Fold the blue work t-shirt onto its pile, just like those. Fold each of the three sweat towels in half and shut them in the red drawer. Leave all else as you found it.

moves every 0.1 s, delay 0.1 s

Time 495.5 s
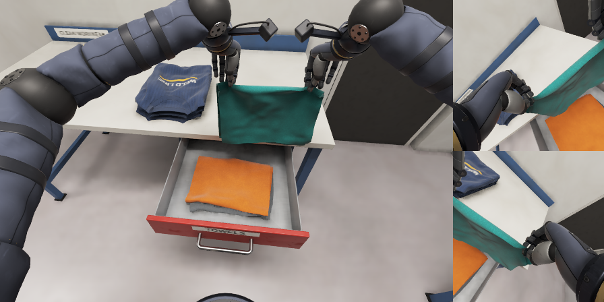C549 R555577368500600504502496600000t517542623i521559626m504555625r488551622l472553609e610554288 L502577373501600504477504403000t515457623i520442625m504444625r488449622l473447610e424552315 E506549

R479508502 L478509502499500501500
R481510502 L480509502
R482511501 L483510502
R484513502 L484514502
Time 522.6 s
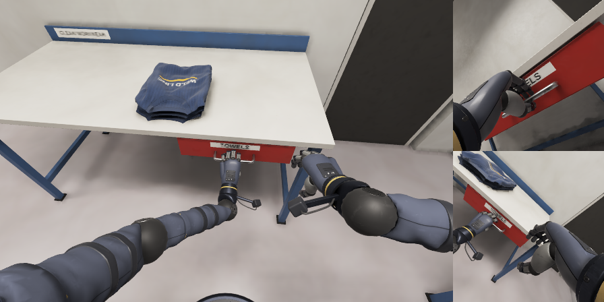C549 R550616321497594534491466594060t515510624i521584625m504584625r488585622l472587610e631573257 L511666378510543590496590457015t515469624i521439626m504439625r488438622l473436609e457620283 E506549

Lt500502500i500498500m500498500r500498500l500498500
Lt500503501i500498500m500497500r500498500l500497500
Lr500498500
hold
Lt500501500i500498500m500499500r500498500l500499500
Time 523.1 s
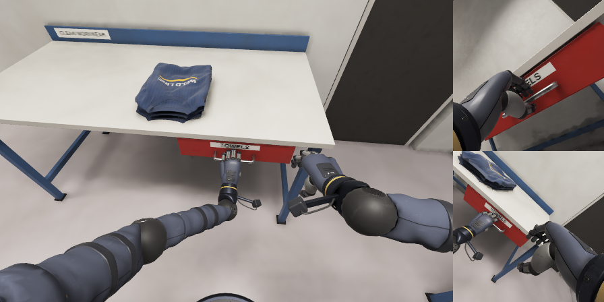C549 R550616321497594534491466594060t515510624i521584625m504584625r488585622l472587610e631573257 L511666378510543590496590457023t515473625i521435626m504434625r488434622l473432609e457620283 E506549

Lt500502500i500497500m500497500r500497500l500497500
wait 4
Lt500501500i500499500r500499500
L500499500t500503500i500497500m500497500r500497500l500498500
hold
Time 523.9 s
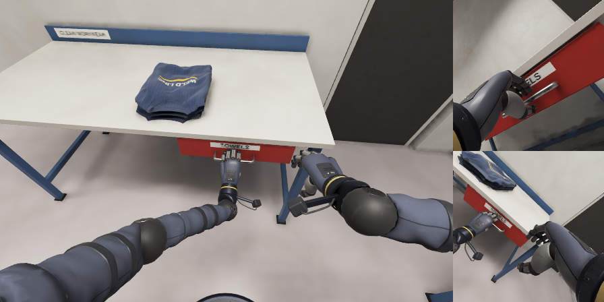C549 R550616321497594534491466594060t515510624i521584625m504584625r488585622l472587610e631573257 L511666378510543590496590457028t515475625i521432626m504431625r488431622l473429609e456620283 E506549

Lm500498500
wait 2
Lt501501500i500499500m500499500r500499500l499499500
Lt501503500i500498500m500498500r500498500l499497500
hold
Ll500498500
hold
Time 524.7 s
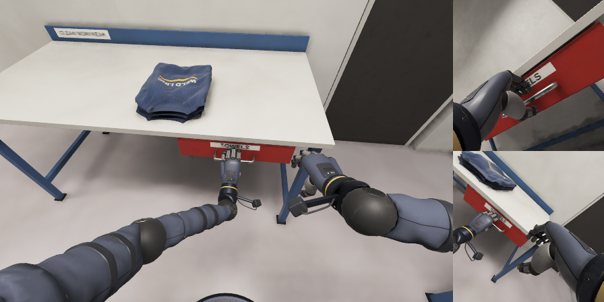C549 R550616321497594534491466594060t515510624i521584625m504584625r488585622l472587610e631573257 L511666378510543590496590457039t515480625i521427626m504426626r488426622l472424609e456620283 E506549

hold
Lt500501500i499499500m500499500r500499500l500499500
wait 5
L499498496t500501500i500499500m500499500r500499500
L499496491t500502500i500498500m500498500r500498500l500498500
L498493484
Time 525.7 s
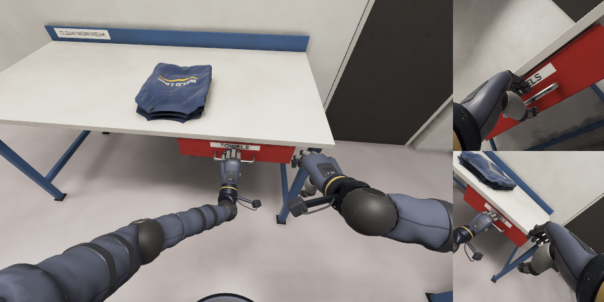C549 R550616321497594534491466594060t515510624i521584625m504584625r488585622l472587610e631573257 L511665376510543590496590457041t515481625i521426626m504425626r488425622l472423609e453621282 E506549

L497491478t500503500i500497500m500498500r500497500l500497500
L496490475499500500500m500498500
L496490475498502501500t500503500i500497500m500497500r500498500l500498500
L494490476498503501500t500504500i500496500m500496500r500497500l500497500
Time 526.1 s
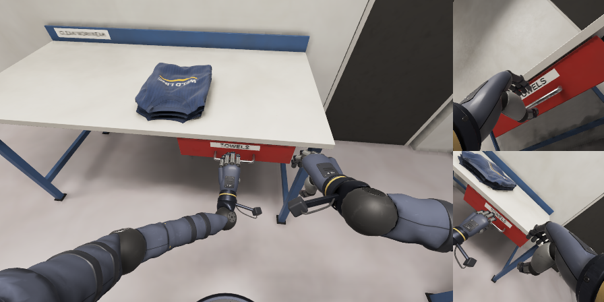C549 R550616321497594534491466594060t515510624i521584625m504584625r488585622l472587610e631573257 L510661366510545589494589455047t515484625i521423626m504422626r488422622l472420609e441624278 E506549

L492489476497503501500t500503500i500497500
L490489476496503501500t500505500i500496500m500496500r500495500l500496500
L488489477497503500500t500503500l500497500
L485490478497504500500t500505500i500495500m500495500r500495500l500495500
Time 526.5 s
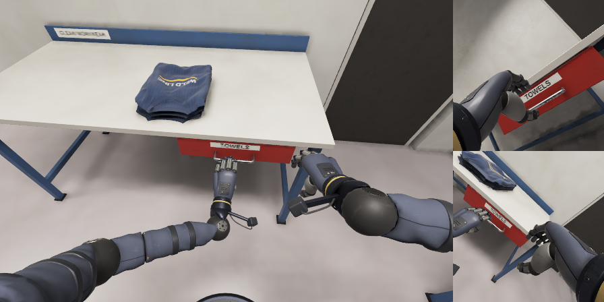C549 R550616321497594534491466594060t515510624i521584625m504584625r488585622l472587610e631573257 L505656356514550586491587451056t515489625i521418626m504418626r488417622l472415609e427625272 E506549

L484491478496504501500m500497500
L482490479496503501500t500505500i500495500m500495500r500495500l501498500e468492492
L480490479497503501500t500504500m500496500r500496500l500497499
L478490480497504501500t500506500i500495500m500494500r500495500l500495499
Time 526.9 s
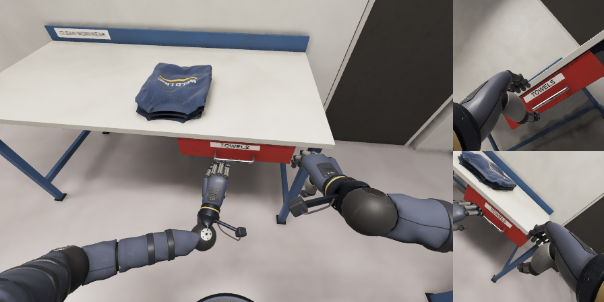C549 R550616321497594534491466594060t515510624i521584625m504584625r488585622l472587610e631573257 L499653347517554582488584447065t515493625i521413626m504414626r487413622l473412609e417623269 E506549

L476491481496504500500i500495500r500496500l499495498
L474491482497503500500t500505500i500495500m500495500r500495500l500495498
L473492482497503501500t500505500i500495500m500495500r500495500l500496499
L474493483497503501500t500505500r500495500l500496499
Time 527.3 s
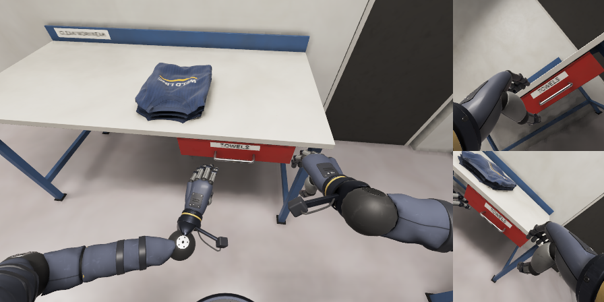C549 R550616321497594534491466594060t515510624i521584625m504584625r488585622l472587610e631573257 L487648337521559578484581443078t515500625i521407626m504407626r487406622l472405607e399616263 E506549

L475493486497503501500i500496500m500497500l500498499e472479494
L480495490497502500500
L487496494498501500500
L494498497
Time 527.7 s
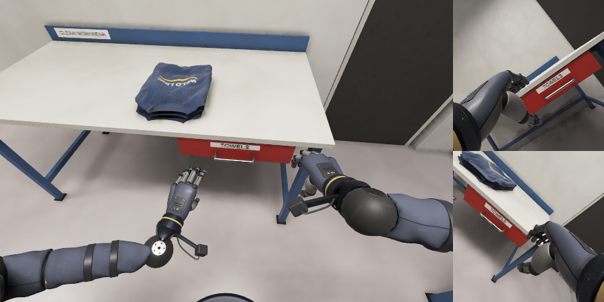C549 R550616321497594534491466594060t515510624i521584625m504584625r488585622l472587610e631573257 L478646332523562575481578440085t515503625i521403626m504404626r487403622l472403606e389608261 E506549

hold
hold
hold
hold
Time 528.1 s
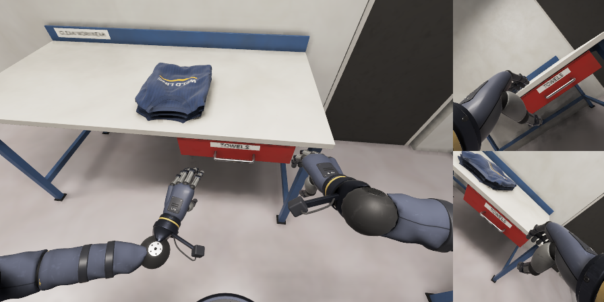C549 R550616321497594534491466594060t515510624i521584625m504584625r488585622l472587610e631573257 L478646332523562575481578440085t515503625i521403626m504404626r487403622l472403606e389608260 E506549

hold
hold
hold
hold
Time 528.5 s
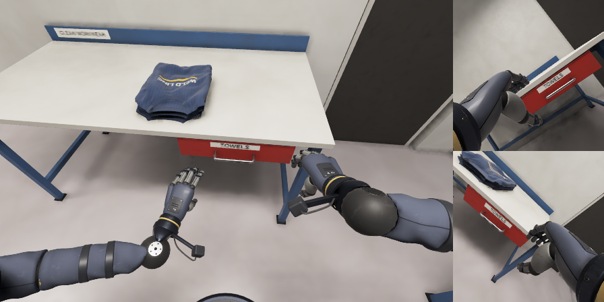C549 R550616321497594534491466594060t515510624i521584625m504584625r488585622l472587610e631573257 L478646332523562575481578440085t515503625i521403626m504404626r487403622l472403606e389608260 E506549

done
